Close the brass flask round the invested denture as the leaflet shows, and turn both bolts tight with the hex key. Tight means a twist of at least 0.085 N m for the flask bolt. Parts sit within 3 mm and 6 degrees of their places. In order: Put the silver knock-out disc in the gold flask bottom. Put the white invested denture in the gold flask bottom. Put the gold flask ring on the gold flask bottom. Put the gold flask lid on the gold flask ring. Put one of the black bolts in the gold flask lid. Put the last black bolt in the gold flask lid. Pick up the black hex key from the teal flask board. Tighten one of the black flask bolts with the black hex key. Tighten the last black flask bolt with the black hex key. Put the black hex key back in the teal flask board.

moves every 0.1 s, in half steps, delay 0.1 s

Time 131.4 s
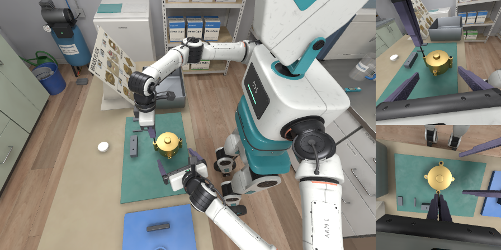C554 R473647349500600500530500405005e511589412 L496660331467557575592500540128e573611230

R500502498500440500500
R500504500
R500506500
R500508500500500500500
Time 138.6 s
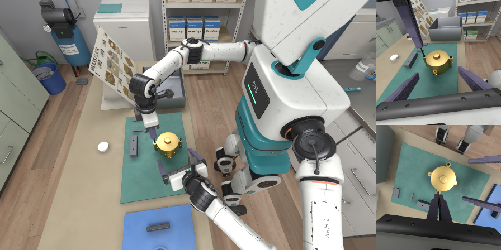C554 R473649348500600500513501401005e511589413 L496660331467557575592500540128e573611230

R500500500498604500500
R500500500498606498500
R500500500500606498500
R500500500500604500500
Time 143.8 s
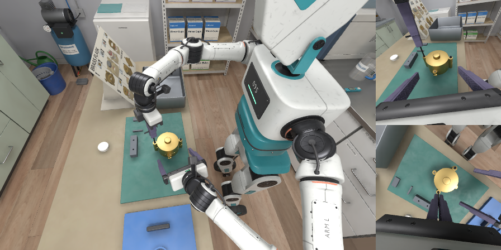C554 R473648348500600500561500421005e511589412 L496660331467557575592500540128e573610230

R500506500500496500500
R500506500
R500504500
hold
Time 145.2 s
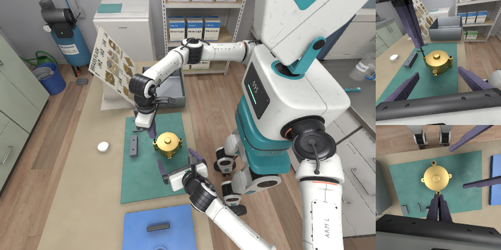C554 R473649349500600500466500406005e511590413 L496660331467557575592500540128e573610230

R500500500500602500500
R500500500500602500500
R500500500500604500500
R500500500498604500500
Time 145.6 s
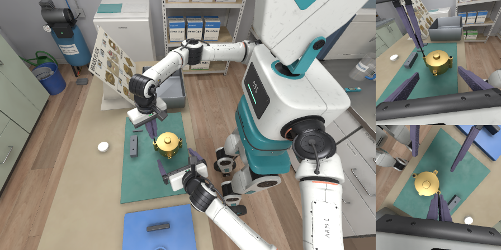C554 R473649349500600500409500458005e511590413 L496660331467557575592500540128e573610230

R502500500498602500500
R502500500500602500500
R500500498500602500500
R500500498500602500500
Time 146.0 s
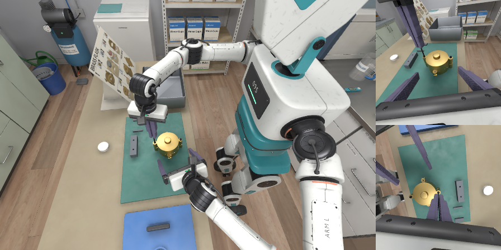C554 R473649349500600500406500535005e511590413 L496660331467557575592500540128e573610230

R500500498500602500500
R500500498500602500500
R500500498498604500500
R500500500498604500500
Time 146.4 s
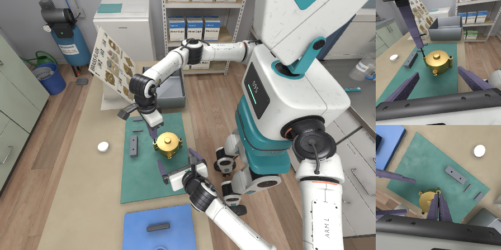C554 R473649349500600500469500595005e511590413 L496660331467557575592500540128e573610230

R500500498500602500500
R500500498500602500500
R500500498500598500500
R500500498500578500500
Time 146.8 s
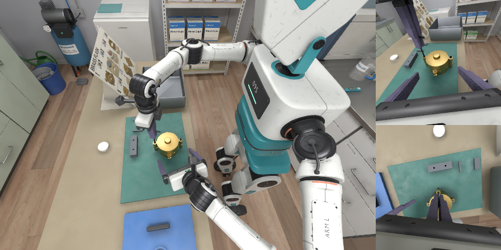C554 R473649348500600500536500593005e511590413 L496660331467557575592500540128e573610230

R500500498500556500500
R500500500500548500500
R500500500498544500500
R500500500500526500500
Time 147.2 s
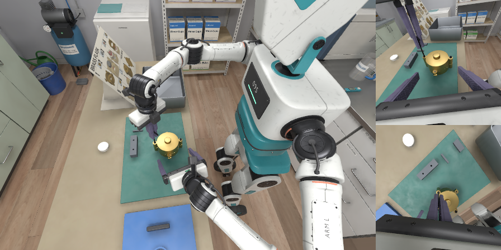C554 R473649348500600500572500569005e511590413 L496660331467557575592500540128e573610230

R500500500500510500500
hold
hold
R500500500500486500500
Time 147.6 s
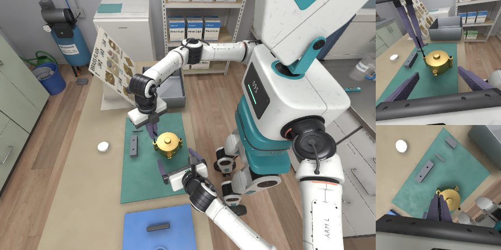C554 R473649348500600500577500563005e511590413 L496660331467557575592500540128e573610230

R500498500500474500500
R500490500500480500500
R500480500500486500500
R500482500500452500500
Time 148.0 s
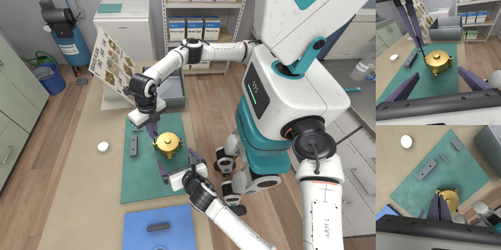C554 R473647348500600500568500573005e511589413 L496660331467557575592500540128e573610230

R500490500500412500500
R500496500500396502500
R500496500500394502500
R500496500500394500500
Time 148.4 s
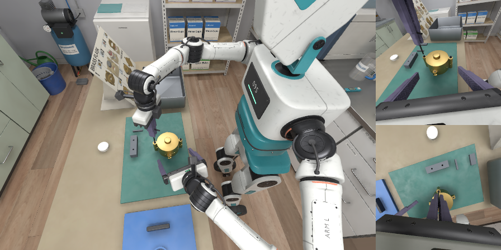C554 R474645348500600500509500600005e511588413 L496660331467557575592500540128e573610230

R500496500500392500500
R500496500500392500500
R500496500500392500500
R500498500500392500500
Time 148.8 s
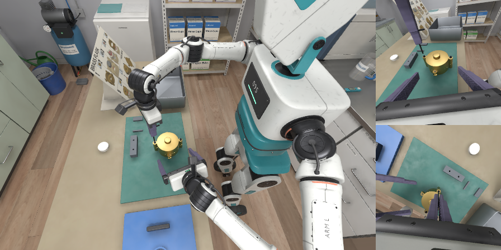C554 R474644348500600500433500574005e511588412 L496660331467557575592500540128e573610230

R500498500500392500500
R500496500500392500500
R500496500500392500500
R500496500500392500500
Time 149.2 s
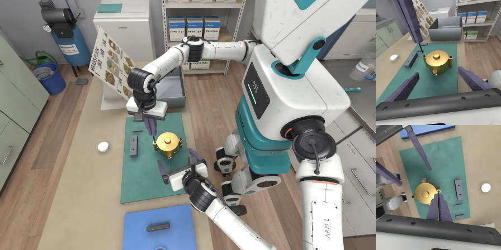C554 R473644348500600500400500500005e512587412 L496660331467557575592500540128e573610230

R500496500500392500500
R500496500500394500500
R500496500500400500500 L500496500500500500460
R498496506494436504500 L500480500500500500460
